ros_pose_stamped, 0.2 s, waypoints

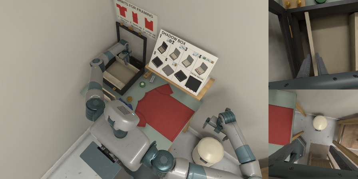R 480 -376 279, 0 0 -100, 1 -100 0, 128. L 680 582 76, 0 0 -100, -100 1 0, 21. Base. Camera -76 -301 1565, 33 37 -87, 63 -77 -9
right_pose: {position: {x: 0.4800, y: -0.3757, z: 0.2791}, orientation: {x: 1.000, y: 0.006, z: -0.001, w: 0.001}}
right_gripper: {position: 0.1280}
left_pose: {position: {x: 0.6802, y: 0.5824, z: 0.0762}, orientation: {x: -0.704, y: 0.711, z: 0.002, w: 0.000}}
left_gripper: {position: 0.0211}
base: {forward: 0.0000, left: 0.0000, turn_left: 0.000}

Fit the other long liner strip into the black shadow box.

right_pose: {position: {x: 0.4801, y: -0.3756, z: 0.2791}, orientation: {x: 1.000, y: 0.006, z: -0.002, w: 0.001}}
left_pose: {position: {x: 0.6783, y: 0.5827, z: 0.0968}, orientation: {x: -0.704, y: 0.711, z: 0.000, w: 0.004}}
left_gripper: {position: 0.0131}
base: {forward: -0.0001, left: 0.0000, turn_left: 0.000}
